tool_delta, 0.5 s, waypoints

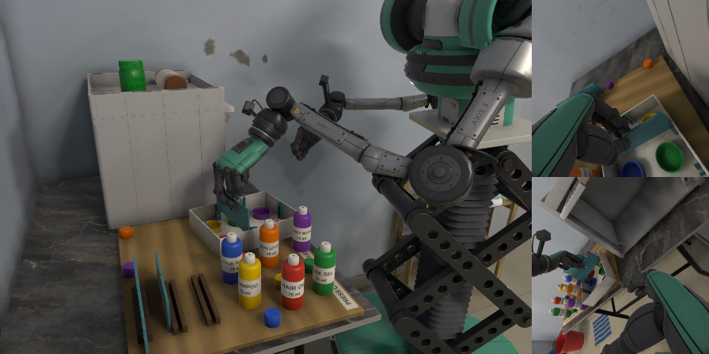R 141 312 1055, 12 20 -97, -93 37 -4, 96, tips 15 -12 123, 21 106 124, 4 106 125, -13 107 122, -28 104 102. L -69 353 767, -5 100 0, 83 4 56, 0, tips 15 -40 123, 24 -51 125, 5 -52 124, -10 -43 56, -22 -42 51. Base. Camera 1146, 0 37 93, 100 -1 0

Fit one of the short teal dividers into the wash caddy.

R500500500500500500500t500500500 L499501513500500500500t506463478i493521488m500517489r500500500l501501501 B500500500
